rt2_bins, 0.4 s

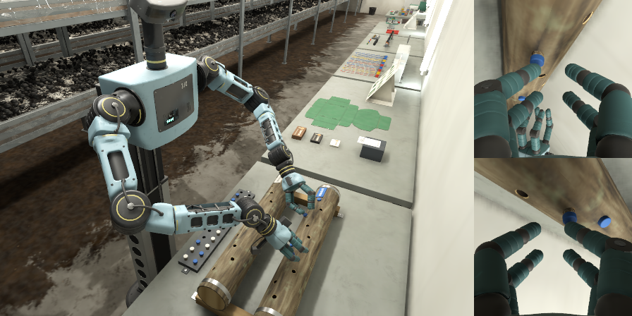R 610 -95 165, 61 35 -71, -67 71 -22, 24, tips 18 -20 131, 19 20 130, -19 20 131, -19 -20 131. L 574 108 154, 71 -47 -53, 70 35 63, 25, tips 19 20 131, 19 -21 131, -19 -20 131, -19 20 131. Base. Camera 720 -733 898, -38 74 -55, 88 47 3

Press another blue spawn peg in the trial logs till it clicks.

0 129 128 120 128 128 128 198 128 128 128 128 128 129 128 128 128 128 128 128 133 128 122 128 128 128 198 128 128 128 128 128 128 128 128 128 128 128 128 128 128 128
